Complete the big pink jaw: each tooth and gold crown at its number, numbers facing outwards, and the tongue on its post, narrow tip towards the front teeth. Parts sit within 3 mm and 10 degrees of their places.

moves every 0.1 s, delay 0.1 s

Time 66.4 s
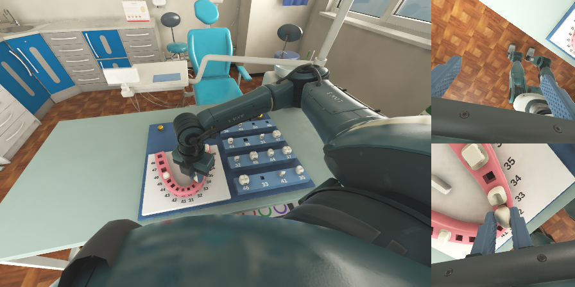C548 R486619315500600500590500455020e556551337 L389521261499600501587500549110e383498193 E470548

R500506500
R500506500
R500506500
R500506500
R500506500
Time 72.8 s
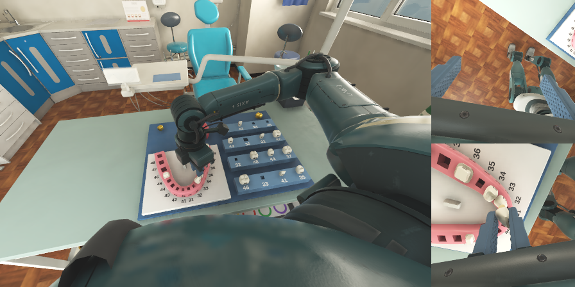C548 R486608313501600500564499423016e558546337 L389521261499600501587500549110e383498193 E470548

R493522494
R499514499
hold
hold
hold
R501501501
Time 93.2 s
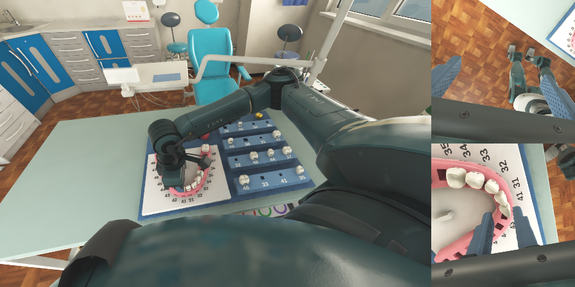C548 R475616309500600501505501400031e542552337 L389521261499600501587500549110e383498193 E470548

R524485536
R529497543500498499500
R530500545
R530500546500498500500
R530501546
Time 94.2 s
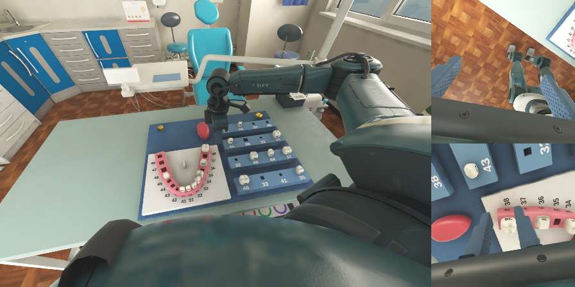C548 R506610354500600500511500401031e576544333 L389521261499600501587500549110e383498193 E470548

R529501545500498499500
R530501544500498500500
R531500545
R529503543501498500500
R527508540
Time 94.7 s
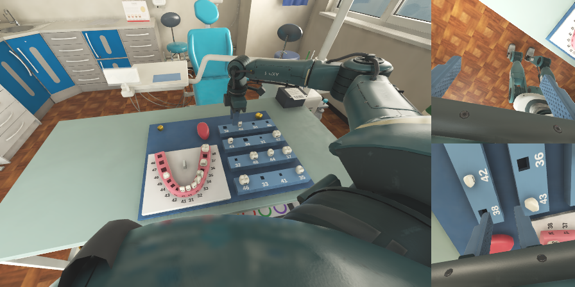C548 R523610378500600499514499401031e580544331 L389521261499600501587500549110e383498193 E470548

R521513532500498499500
R511517518
R503515506501499500500
R501507501
hold
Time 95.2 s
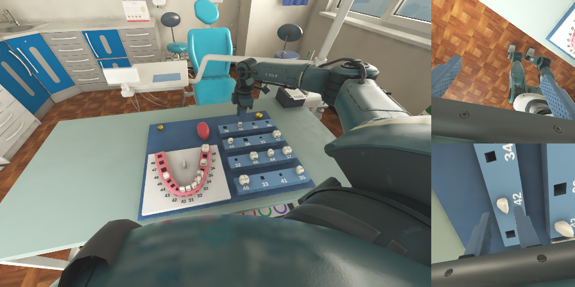C548 R530616389500600500517500401031e576547332 L389521261499600501587500549110e383498193 E470548

hold
hold
R499505500
R498511500
R497518500
R498520501
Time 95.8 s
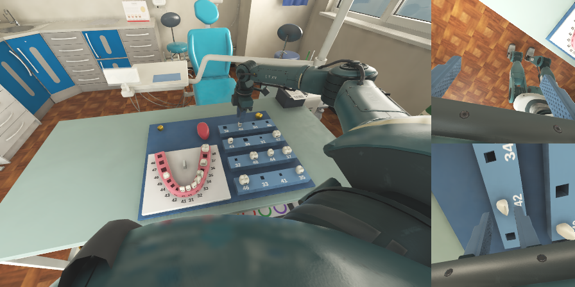C548 R530619389500600500517500401031e576548332 L389521261499600501587500549110e383498193 E470548

R499518500
R500512500
R500506500
hold
hold
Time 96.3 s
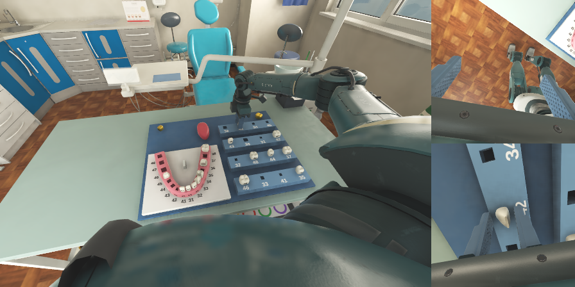C548 R530626389500600500517500401031e574552333 L389521261499600501587500549110e383498193 E470548

R500500500500500500478
hold
hold
hold
hold
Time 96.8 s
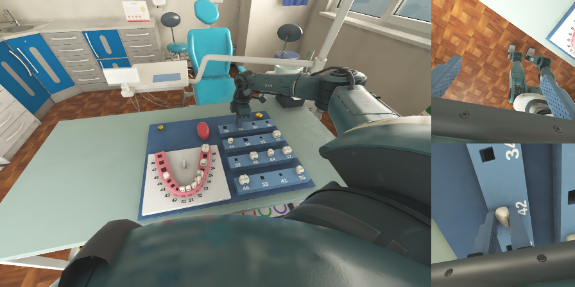C548 R530627389500600500517500401017e574552333 L389521261499600501587500549110e383498193 E470548

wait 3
R500490500
R500479500
R498465497500502500500e508483499
R494458492500504500500e507480500
R485462480500506500500
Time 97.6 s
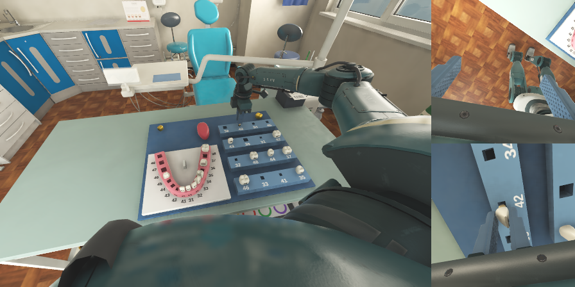C548 R529618389500600500516500401016e576548332 L389521261499600501587500549110e383498193 E470548

R477474469500507500500
R472487461499508500500
R469495458499509500500
R469499457499508500500
R468500456500508500500
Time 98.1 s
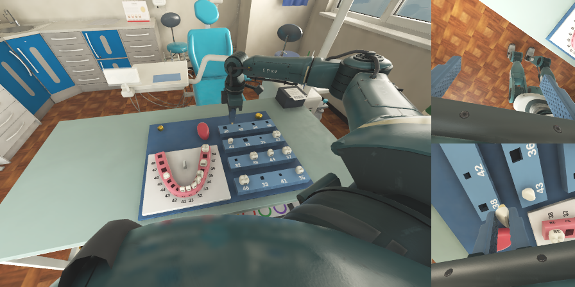C548 R517606372500600500502500400016e579543332 L389522261499600501587500549110e383498193 E470548

R468500457500509500500
R468499457499509501500e484499506
R468499457499508501500e483499506
R468499456500508500500e478501507
R469500457500508500500e475502507
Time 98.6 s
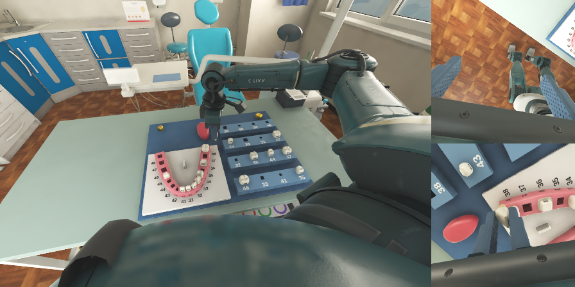C548 R499606349500600500487500401016e572544334 L389522261499600501587500549110e383498193 E470548

R469500457499509500500e470500507
R469499457499509500500
R469499457500508500500
R469499457500508500500
R469502457500508501500
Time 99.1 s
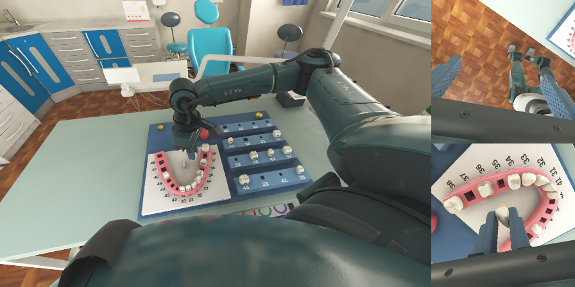C548 R482605326501600500472501404016e555543338 L389521261499600501587500549110e383498193 E470548

R473511462499508501500
R479520470499507500500
R488523483500505500500
R496521495
R500512500
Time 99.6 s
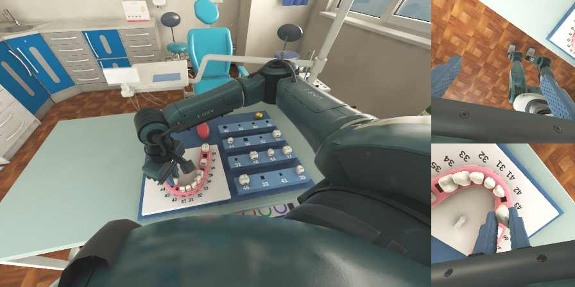C548 R469612309501600500460501409016e537549337 L389521261499600501587500549110e383498193 E470548

R500504500
hold
hold
hold
R500502501
R500504501
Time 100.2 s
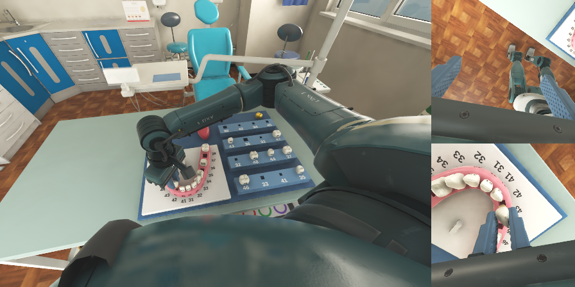C548 R469615309500600500459501409016e537551337 L389521261499600501587500549110e383498193 E470548

R500506501500499500500
R500506500
R500506500
R500506500
R500506500
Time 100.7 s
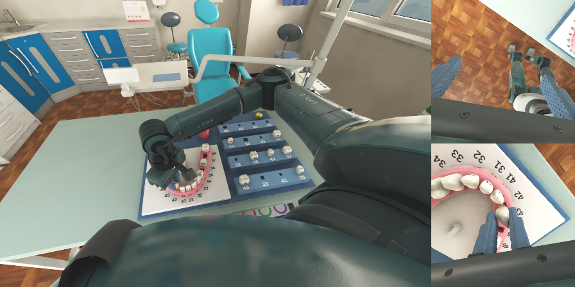C548 R469619309500600500460501408016e537552337 L389521261499600501587500549110e383498193 E470548

R500505500
R500505500
R500506500
R500506500
R501506500
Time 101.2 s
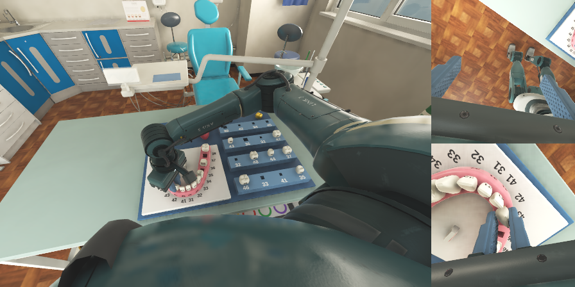C548 R469622309500600500460500408016e537554336 L389521261499600501587500549110e383498193 E470548

R501505500
hold
hold
R500500500500500500510
R500500500500500500509
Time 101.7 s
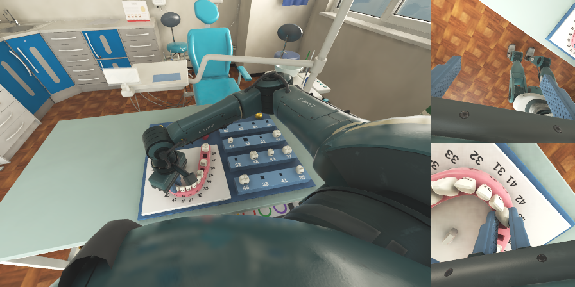C548 R469623309500600500460500408016e537555336 L389521261499600501587500549110e383498193 E470548

hold
hold
hold
R500492500
R500482501500500500509
R504472505500499500500
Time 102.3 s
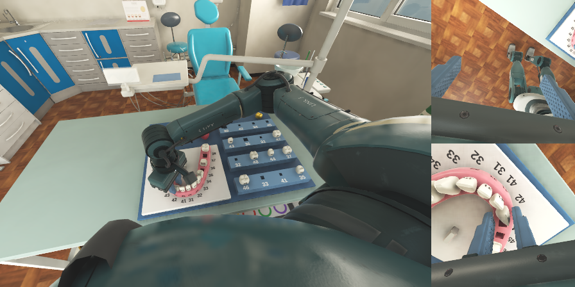C548 R469621309500600500460500408025e537554336 L389521261499600501587500549110e383498193 E470548

R509465511500497500500
R519473523500493500500
R528487534500490500500
R534497540500489499500e542491500
R535500540500489499500e541493497
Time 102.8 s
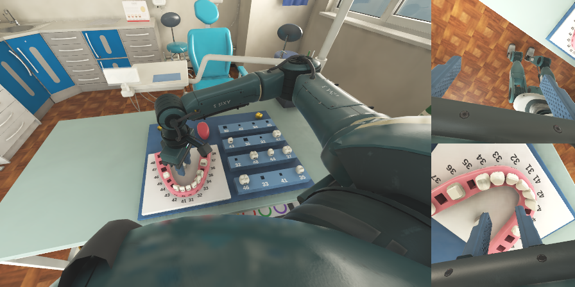C548 R479609320500600500471500404034e549547338 L389521261499600501587500549110e383498193 E470548

R535501541500488500500e541493495
R535502541500488500500
R535501541500489500500
R534499540500489500500
R533500539500488500500
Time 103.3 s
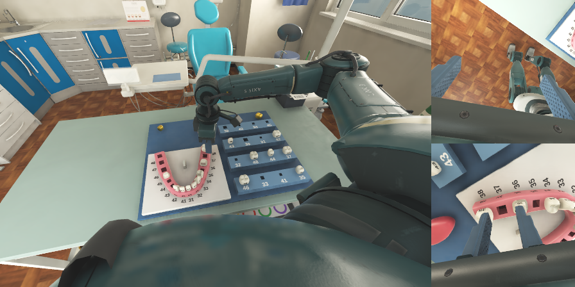C548 R498609342500600500491500400034e570544335 L389521261499600501587500549110e383498193 E470548

R534501540500488499500
R533505539501489499500
R530509535501489500500
R520514523500491500500
R510517511500494500500
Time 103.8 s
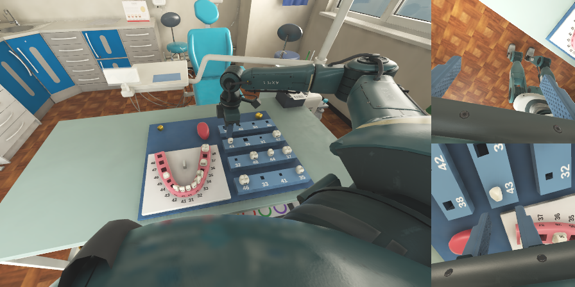C548 R516612361500600500512500401034e581544330 L389521261499600501587500549110e383498193 E470548

R503513503
hold
hold
hold
R499506500500499500500
R500512500
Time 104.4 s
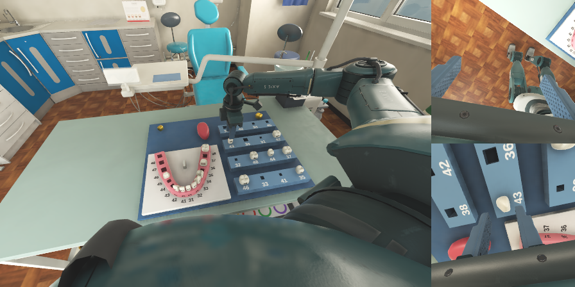C548 R517616363500600500516500401034e582546330 L389521261499600501587500549110e383498193 E470548

R500518500
R500521500
R500519499
R501514500
hold
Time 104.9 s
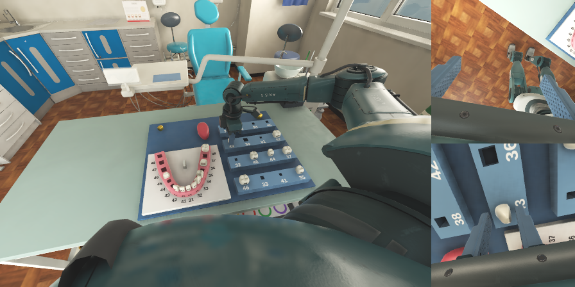C548 R517625363500600500517500401034e581549330 L389521261499600501587500549110e383498193 E470548

R500502500
hold
R499500500501499500476
Re499496501
R500500500500500500500
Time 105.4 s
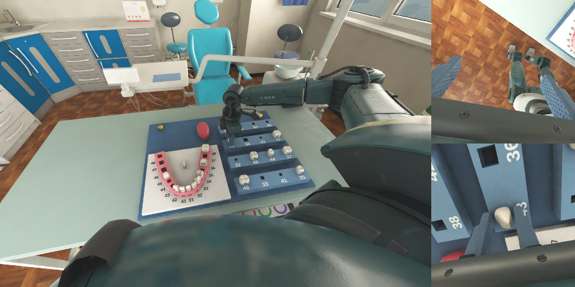C548 R517627363500600500518500402026e580550330 L389521261499600501587500549110e383498193 E470548

hold
hold
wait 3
R500489500
R499476499500501500500
R496462497500505500500
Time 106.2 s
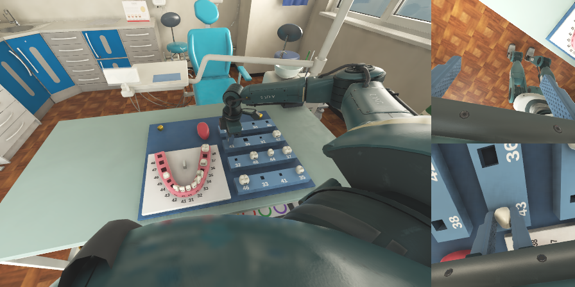C548 R517625363500600500517500402020e580548330 L389521261499600501587500549110e383498193 E470548

R491456491500510500500
R479463479500515500500
R469477468500517499500
R462489462499518500500
R461497460499519500500e471497511
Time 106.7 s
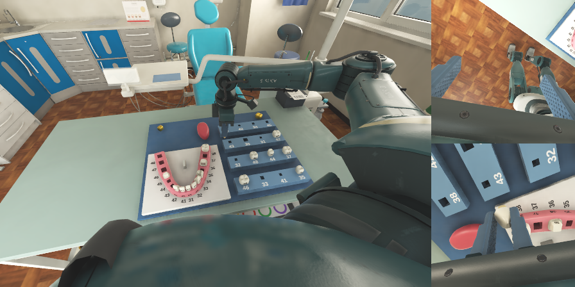C548 R508607354500600501497501400020e579543332 L389521261499600501587500549110e383498193 E470548

R460500459500520500500e466498511
R460499460500519500500
R460499459499519501500
R460500459499520501500
R460500459500520500500
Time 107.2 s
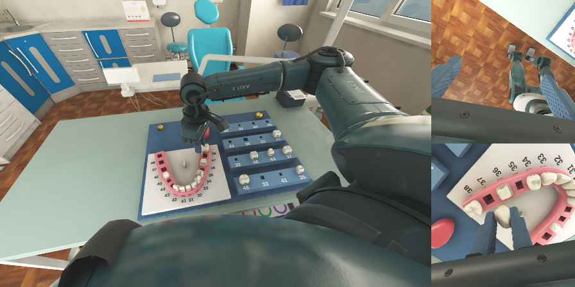C548 R487605333500600500463500407020e560543337 L389521261499600501587500549110e383497193 E470548

R462501461500519500500
R465509464500519500500
R470518469500517500500
R482523482500511501500
R494522494500504501500
